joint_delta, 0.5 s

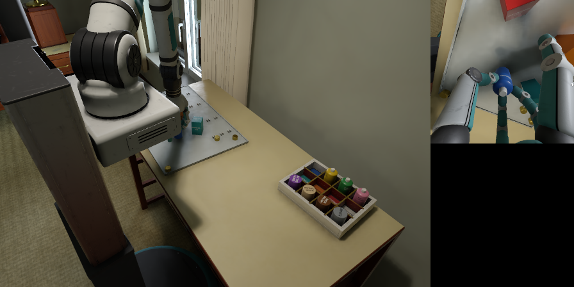R joints -42 53 119 1 8 72, 361 270 83, 0 0 -100, 86 -52 0, 32, tips 0 -24 145, 94 -30 142, 15 20 146, -14 19 145, -95 -31 143. Torso joints 899. Base. Camera -123 -594 799, 48 60 -64, 78 -62 0

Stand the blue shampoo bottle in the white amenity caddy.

R692451534511517250485t500514493i495501502m492488494r507491496l496499496
